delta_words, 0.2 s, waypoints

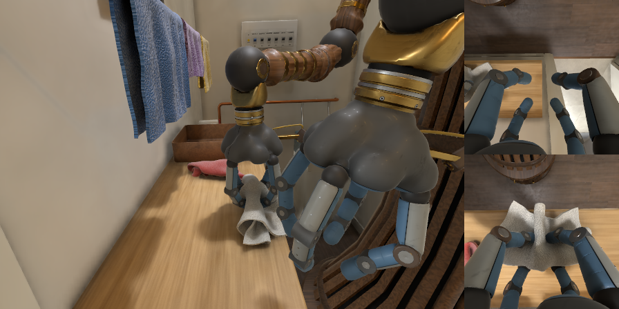R 40 293 470, 4 100 0, -72 3 -69, 32, tips 0 -27 177, 25 -2 176, -3 25 176, -24 1 176. L 106 218 236, -24 97 0, 68 17 -72, 59, tips 0 39 179, 39 0 179, 0 -39 179, -39 0 179. Base. Camera 1202, -1 36 93, 100 3 0

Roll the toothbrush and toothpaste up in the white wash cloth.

R left 3 up 5 away 1 tipaway 0 close 15t500504498i493502497m503493497r506499498 L right 0 close 1t500499500i500500500m500500500r500500500 B500500500
